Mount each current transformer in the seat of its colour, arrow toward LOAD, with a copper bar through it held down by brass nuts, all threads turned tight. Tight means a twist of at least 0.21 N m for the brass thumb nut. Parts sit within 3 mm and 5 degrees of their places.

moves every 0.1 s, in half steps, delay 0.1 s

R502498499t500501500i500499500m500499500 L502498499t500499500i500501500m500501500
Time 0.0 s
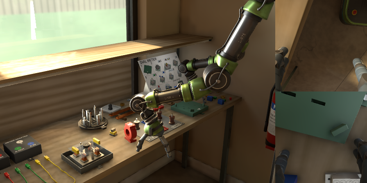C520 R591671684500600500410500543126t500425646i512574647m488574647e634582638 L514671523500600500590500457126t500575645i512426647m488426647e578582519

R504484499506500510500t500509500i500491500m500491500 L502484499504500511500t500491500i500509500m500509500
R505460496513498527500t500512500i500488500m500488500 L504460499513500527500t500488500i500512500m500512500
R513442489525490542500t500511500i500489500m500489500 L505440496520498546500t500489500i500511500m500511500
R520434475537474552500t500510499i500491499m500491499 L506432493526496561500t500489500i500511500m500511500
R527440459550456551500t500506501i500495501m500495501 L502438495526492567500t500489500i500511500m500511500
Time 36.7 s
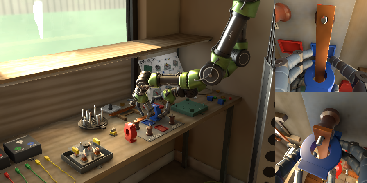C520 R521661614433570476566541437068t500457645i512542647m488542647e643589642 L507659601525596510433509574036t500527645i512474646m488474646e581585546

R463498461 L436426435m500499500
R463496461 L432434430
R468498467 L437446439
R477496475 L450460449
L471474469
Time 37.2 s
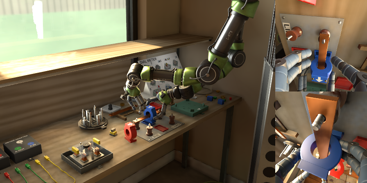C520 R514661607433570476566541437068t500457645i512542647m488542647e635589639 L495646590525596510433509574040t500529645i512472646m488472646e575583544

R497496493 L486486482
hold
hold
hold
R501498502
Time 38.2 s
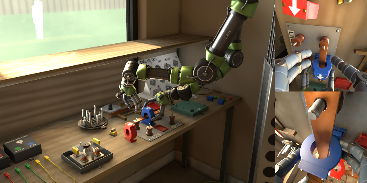C520 R512662606433570476566541437068t500457645i512542647m488542647e632589638 L491643586525596510433510574040t500529645i512472646m488472646e572582543

hold
R503504501
hold
hold
R503498501
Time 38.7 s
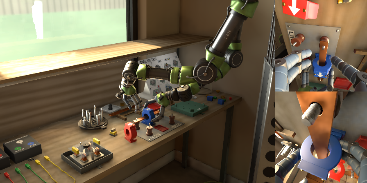C520 R512663605433570476566541437068t500457645i512542647m488542647e631589637 L491643586525596510433510574040t500529645i512472646m488472646e572582543

hold
R500500500t500514499i500487499m500486498
R500500500500500500500t500505500i500496500m500495500
Rt500499500i500501500m500501500
Rt500498500i500502500m500502500
Rt500497500i500503500m500503500
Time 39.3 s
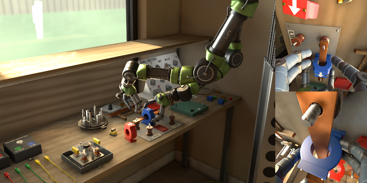C520 R512663606433570476566541437072t500455645i512544647m488543647e631589637 L491643586525596510433509574040t500529645i512472646m488472646e572582543

Rt500496500i500504500m500504500
R504498500t500492500i500508500m500509500
R507494502i500506500m500507500
R514486503t500496500
R525474510
R537462513
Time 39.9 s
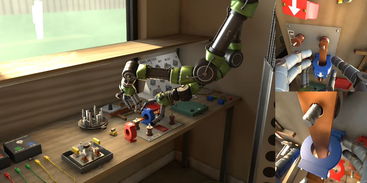C520 R513663606433571476566541437087t500447645i512551647m488551647e632589638 L491643586525596510433510574040t500529645i512472646m488472646e572582543

R547450516
R552446518
R549450515
R540458514
R527472509
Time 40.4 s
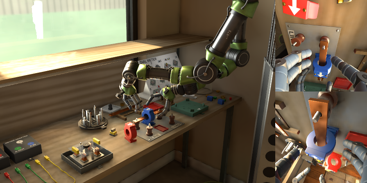C520 R521654609433571476566541437087t500447645i512552647m488552647e643589643 L491643586525596510433510574040t500529645i512472646m488472646e572582543

hold
hold
hold
hold
R502498499
hold
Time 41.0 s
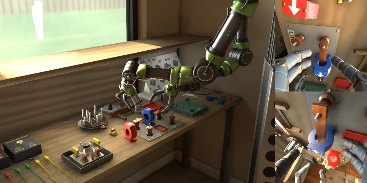C520 R524651610433570476566541437087t500447645i512552647m488552647e647589644 L491643586525596510433510574040t500529645i512472646m488472646e572582543

Re500508500 L502496499e498508501
Re503516501 Le498516501
R502498499e505526502 Le498526501
Re508532503 Le498532501
Re510538505 Le498540501
Re510544505 Le498544501
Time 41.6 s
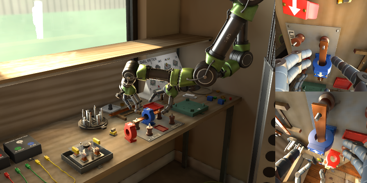C520 R524651610433571476566541437087t500447645i512552647m488552647e648592645 L491643586525596510433510574040t500529645i512472646m488472646e572585543

Re510550505 Le496550501
Re510554505 Le494552502
Re510556505 Le493554503
Re508556503 Le493554503
Re507556502 Le491554504
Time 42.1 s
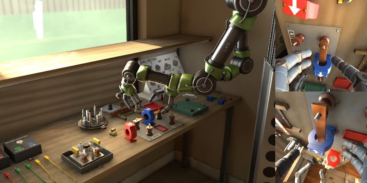C520 R524651610433571476566541437087t500447645i512552647m488552647e650601646 L491643586525596510433509574040t500529645i512472646m488472646e572595543

Re505556502 Le489552504
Re504556500 Le489552504
Re503554501 Le489548504
Re500550500 Le489544504
Re500542500 L503500501e489538504
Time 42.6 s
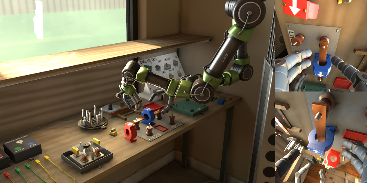C520 R524651610433571476566541437087t500447645i512552647m488552647e652612646 L491643586525596510433509574040t500529645i512472646m488472646e571605544

R502500499e500536500 Le491530504
Re499528498
L502500499
hold
L502500499
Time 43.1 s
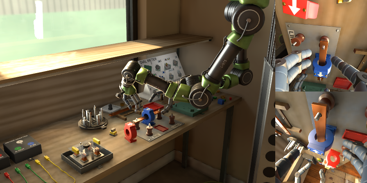C520 R524651610433571476566541437087t500447645i512552647m488552647e652619647 L491643586525596510433509574040t500529645i512472646m488472646e569612544

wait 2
R483494524507504491500t500509500i500492500m500492500 L501498485503502503500t500509500i500491500m500491500
R463484549514506482500t500513500i500488500m500488500 L498498467507504506500t500517500i500482500m500483500
R438476571521510472500t500513500i500488500m500488500 L495498448511506511500t500524500i500476500m500476500
R419472583526514466500t500512500i500488500m500488500 L493498438513506512500t500520500i500479500m500479500
R402470585529516463500t500512500i500488500m500488500 L491500433514508514500
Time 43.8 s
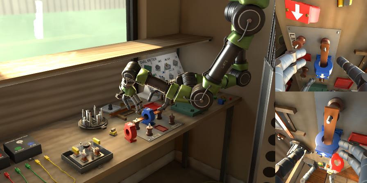C520 R519649616438576482567540437066t500458645i512542647m488542647e647620644 L491643582522597512434506575070t500544646i512457647m488458647e570612542

R392472585529518463500t500511500i500488500m500488500 L492498430514508514500
R384478584530518462500t500505499i500496499m500496499 L492498430515508516500
R379488581530520462500t500502500i500497500m500497500 L493498432517508515500
R377508576527518464500t500504499i500497499m500497499 L493498432515508516500
R379532571522518463500t500511498i500491499m500491499 L494498434514508514500
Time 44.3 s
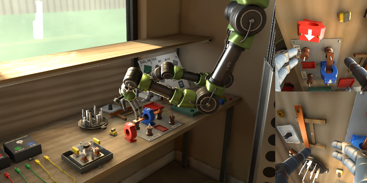C520 R499646632458591504569535436042t500470645i512530646m488530646e617619636 L489643569514597521438492578095t500556646i512445647m488445647e575615536

R394556563513516463500t500502500i500498500m500498500 L494500436512508515500
R411568552503514463500t500507499i500494499m500494499 L495502442511508513500
R440556538487510462500t500495502i500503501m500502501 L496504450511508511500
R464536525475508464500 L498508462508506510500
R484520515472506468500i500503501 L499524477507504508500
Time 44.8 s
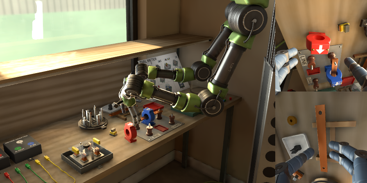C520 R479656644484598514570521432029t500478644i512524646m488524646e586606634 L487643557506595529444479580095t500557646i512445647m488445647e577615531

R497512508473504474500m500502500 L501538491505502507500
R501508504480502482500t500499500 L502536499
hold
L503508501
hold
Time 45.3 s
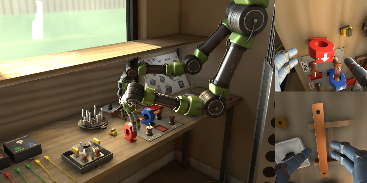C520 R477659646501600499570498428037t500472646i512527647m488527647e575598637 L486649555503595532446474580095t500557646i512445647m488445647e579616530

hold
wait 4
L501496502
hold
hold
hold
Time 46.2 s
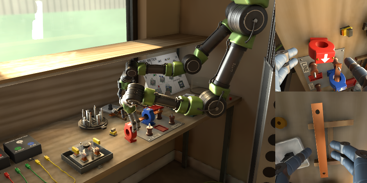C520 R477659646502600498570497428037t500472646i512527647m488527647e575598637 L486649555503595532446474580095t500557646i512445647m488445647e579616530

R502510499 L505516507500502500500t500496500i500504500m500504500
R502524499 L505534513t500497500i500503500m500502500
R502536499 L508552520t500490501i500508501m500507501
R502544499 L505558524500502500500t500498500i500502500m500502500
R502542499 L506556521t500492500i500507500m500507500
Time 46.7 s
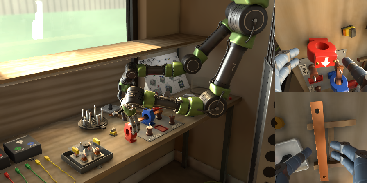C520 R477663645502600498570497428037t500472646i512527647m488527647e574597637 L486654557504595532447474581084t500550646i512449647m488449647e579616531

R504538499 L505550517t500502500i500499500m500500499
R504530500 L505538513t500503500m500499500
R504520500 L504528511i500497500
R503512501
hold
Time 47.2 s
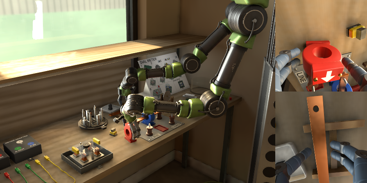C520 R477670645502600498569497428037t500472646i512527647m488527647e573596637 L487663560504594532447475581085t500552646i512450647m488450647e581617532

hold
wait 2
Rt500506500i500495500m500495500 Lt500496500i500504500m500504500
R504496500502500499500
Rt500506500i500495500m500495500 Li500504500m500504500
Rt500506500i500495500m500495500 Lt500496500i500505500m500505500
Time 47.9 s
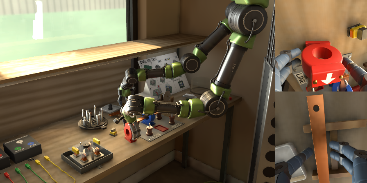C520 R477670645502600498570498428030t500476646i512523647m488524647e573596637 L487664560504595532447474581081t500550646i512452647m488452647e581617532

Rt500506500i500495500m500495500 Lt500496500i500505500m500505500
Rt500501500i500495500m500495500 Lt500496500i500505500m500505500
Ri500499500m500498500 Lt500496500i500505500m500505500
Rt500508497i500495498m500495498 Lt500501500i500505500m500500499
Rt500516494i500490497m500491497 Lt500494499m500505499
R503496501t500521491i500486495m500487495 L501496502t500486498i500510499m500510499
R503484501 L501484502t500479497i500514498m500515499
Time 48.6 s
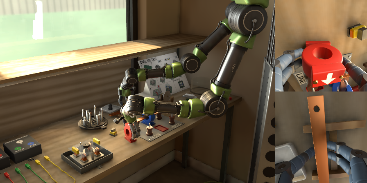C520 R477670645502600499570498428020t500481645i512519647m488519646e573596637 L487664560504595532447474581071t500546646i512458647m488457646e581617532

R504470500498500501500 L503468501t500481497
R514452497500498504500t500518493i500485495m500486495 L508444503t500480497i500517498m500517498
R532440494498498507500 L518424508501498502500
R570442486498496516500 L537410518501496502500m500518498
R605446476495496521500 L556408528500494500500
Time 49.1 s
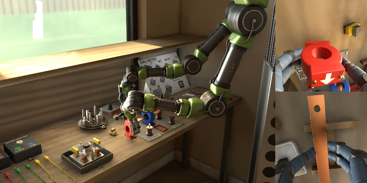C520 R478665645501600499570498429019t500482645i512519647m488519646e577599637 L487658560504595532447474581068t500543645i512458647m488458646e581617532

R632450470494494524500 L568416536502492499500
R640446467493496520500 L575430539502490499500
R641442465491496516500 L575444539502490499500
R637442460491498510500 L573454538502490499500
R634444452491498505500 L571464539502492499500
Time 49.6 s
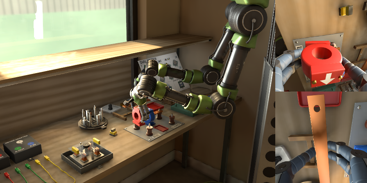C520 R501655639487599495572506430019t500482645i512519647m488519647e605615637 L499643566502594533443474578068t500543645i512458647m488458646e592619533

R632450447494500500500 L570474537500492500500
R632460438494500496500 L568482536500490500500
R633470433497500493500 L564490533500490500500
R631484428500502489500 L555498530500490500500
R627498423501504487500 L544506526500492500500
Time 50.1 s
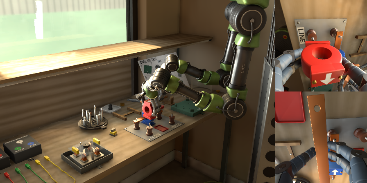C520 R526646628486599491572504431019t500482645i512519647m488519647e627620638 L512638574500594533438474574068t500543645i512458647m488458646e604621534

R617514416504504483500 L532518522500490500500
R604522414506506483500 L524532517500492500500
R568522420505504485500 L515550511
R530516435 L509562507498496501500
R505508457 L505550502
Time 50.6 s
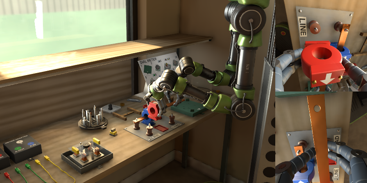C520 R548648613495600494570499429019t500483645i512519647m488519647e636621640 L519643578498594533434474570068t500543645i512458647m488458646e613621532

hold
R498498490499500498500t500517493i500485494m500485494
hold
hold
hold
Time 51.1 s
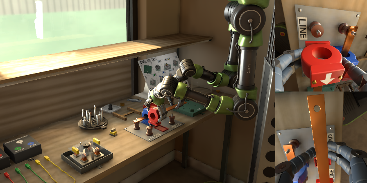C520 R549649607498600494570497428019t500482645i512519647m488519647e633621638 L519650578498595532433475570068t500543645i512458647m488458646e615620532

R491498493 L503496501
R478500483500502500500 L501498502502500499500
R463502465 L501500502
R450506453 L501504502
R441512443 L503510501
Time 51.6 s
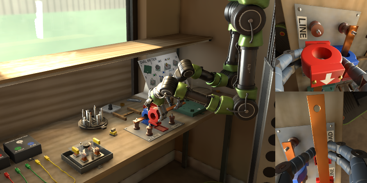C520 R546650605498600495569497428019t500482645i512519646m488519646e630620636 L519650579498594533433474570068t500543645i512458647m488458646e615620532

R437518439 L503516501
R443522441 L503522501
R450524449 L502524499
R463522461 L502522499
R475518473 L502518499
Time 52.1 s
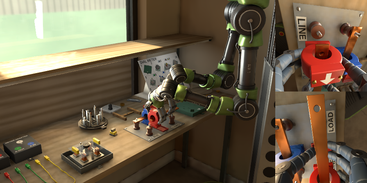C520 R534654594499600495569497428019t500482645i512519646m488519646e619618628 L519654579498594533433474570068t500543645i512458647m488458646e616620532

R486510486
Rt500516494
hold
hold
hold
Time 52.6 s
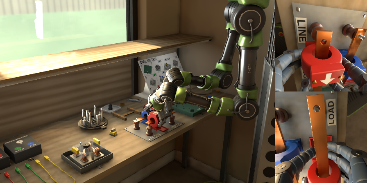C520 R531657591499600495569497428019t500482645i512518646m488519646e615617626 L519656579498594533433474569068t500543645i512458647m488458646e616620532

R502500499 L503498501
R502502499498500501500 L503502503
R502504499 L503504503497500499500
R503506501 L503506501
R503508501 L503508501
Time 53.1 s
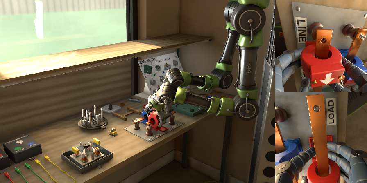C520 R530657590498600494569497428019t500482645i512518646m488519646e615617626 L519657579498595533433475570068t500543645i512458647m488458646e616620532

R503510501 L502510499
hold
hold
hold
hold
R503504501 L503502501
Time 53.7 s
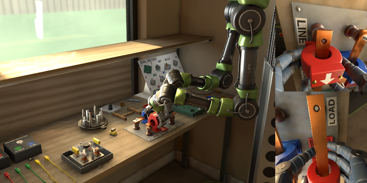C520 R530659590498600494569497428019t500482645i512518646m488519646e616617627 L519659579499595532433476570068t500543645i512458647m488458646e616620532

R503510501501498502500 L503506501
R503514501
R503514501
R503512501500500500500
R503510501
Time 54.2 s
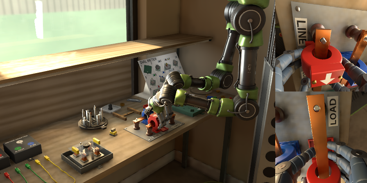C520 R530662590498600494570497428019t500482645i512518646m488519646e616617627 L519660579499595532433476570068t500543645i512458647m488458646e616620532

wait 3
R503500501t500512496i500489496m500489496
Rt500504499i500496499m500496499
Rt500499500i500501500m500501500
Rt500498500i500502500m500502500
R504496500t500497500i500503500m500503500
R505488502t500496500i500504500m500504500 L504496500
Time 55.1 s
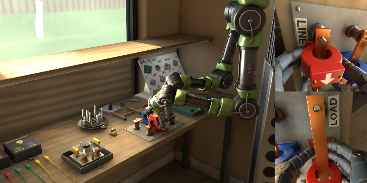C520 R530663591498600494570497428024t500479646i512520646m488520647e616617627 L519661579499595532433476570068t500543645i512458647m488458646e616620532

R513470510t500492500i500507500m500507500 L508496505
R523452521 L515496511
R541434538 L526496522
R557426553 L534496532
R568426566 L541494538
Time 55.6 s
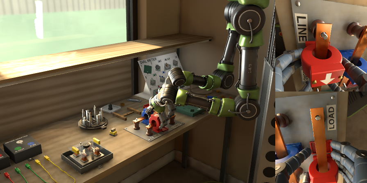C520 R534656594498600494570497428039t500471646i512527646m488527647e618618628 L521661581499595532433476570068t500543645i512458647m488458646e617620531

R572434569 L541494540
R565448563 L536496533
R554462550 L527496526503500501500
R536476533 L517498515
hold
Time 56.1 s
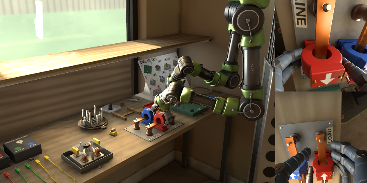C520 R546645606498600494570497428039t500471646i512528646m488528647e629620635 L528660587498595532433475570068t500543645i512458647m488458646e621620528

hold
L503496501
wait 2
L502496499499500498500
L502498499
L501502497
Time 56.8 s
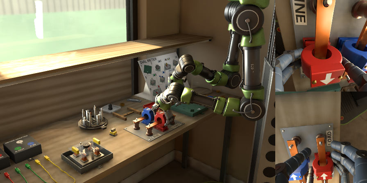C520 R548644607498600494570497428039t500471646i512528646m488528647e631620636 L528661588498594533433475569068t500543645i512458647m488458646e622619528

L502506499
L502508499
L502508499
hold
L502502499
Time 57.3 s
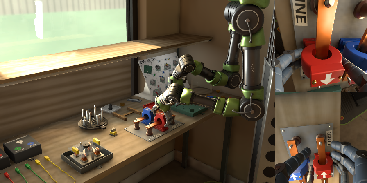C520 R548644607498600494570497428039t500471646i512528646m488528647e631620636 L528662588499595532432476570068t500543645i512458647m488458647e622619528

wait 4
L503500501t500486499i500513498m500513499
Lt500495500i500505500m500504500
Lt500501500i500499500m500499500
Lt500502500i500498500m500498500
Lt500503500i500497500m500497500
L502498499t500504500i500496500m500496500
L501492497t500504500i500496500m500496500
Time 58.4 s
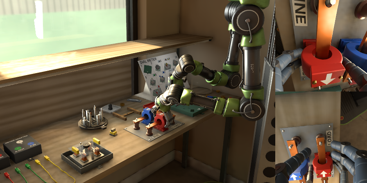C520 R548644607498600494570497428039t500471646i512528646m488528647e631620636 L528663588499595533432475570073t500546645i512456647m488456647e622619528

L502484495
L502466489t500501500
L502448482
L502434478
L503428475
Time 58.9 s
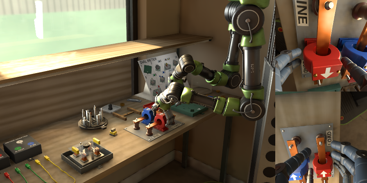C520 R548644607498600494570497428039t500471646i512528646m488528647e631620636 L528659586499595533432475570080t500549645i512452647m488452647e622619528

L503434480
L502444482
L502464489
hold
hold
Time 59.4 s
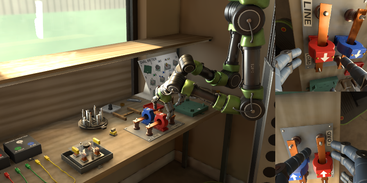C520 R548644607498600494570497428039t500471646i512528646m488528647e631620636 L528647582499595533432475569080t500549645i512452647m488452647e622620529

hold
hold
R507498519502500506500t500499500i500501500m500501500 L522504513497506510500
R513498538503500514500 L545510528494514517500
R520500557505500519500 L570516541493522526500
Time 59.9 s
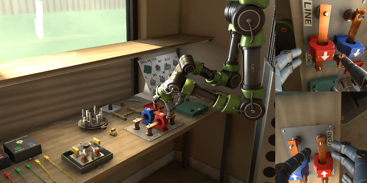C520 R548644608497600495570498428040t500471646i512528646m488528647e631620637 L530647583498595532434475570080t500549645i512452647m488452647e622619529

R524500568507502523500i500501500 L585520548492528533500
R525500576508502525500 L594522554490530536500
R526498578508502527500 L594524554489530537500
R524498572506500526500 L586522550490528534500
R522498562507500523500 L575520544490526530500
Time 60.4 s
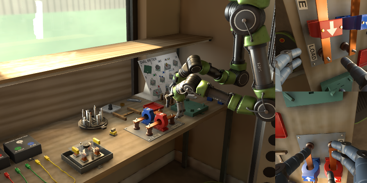C520 R552644622481598499568512428041t500470646i512529646m488528647e645620644 L545651592482595527454468583080t500549645i512452647m488452647e634615517

R515500544504500516500 L553512531493518520500
hold
hold
hold
hold
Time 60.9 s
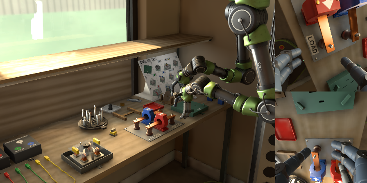C520 R554644629473596501567519428041t500470646i512529646m488528647e656618648 L553653597474593525466467588080t500549645i512452647m488452647e634613506

hold
hold
hold
L500500500
L500502500
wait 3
R502498499 L502498499
R502492499 L502492499
